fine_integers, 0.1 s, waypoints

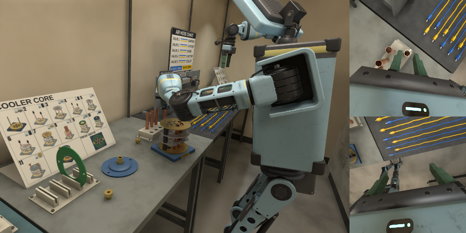R 339 -369 406, 0 0 -100, 0 -100 0, 110. L 572 -50 159, 21 -45 -87, -91 -42 0, 30. Base. Camera 26 965 493, 41 -86 -32, -89 -45 9
33918,-36863,40555,31405,-32,30,11000,57219,-5039,15941,23494,-15075,6273,2960,0,0,0

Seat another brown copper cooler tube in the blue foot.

33890,-36849,40541,31429,-32,64,11000,57852,-5838,14141,23438,-15113,6184,2960,17,42,0
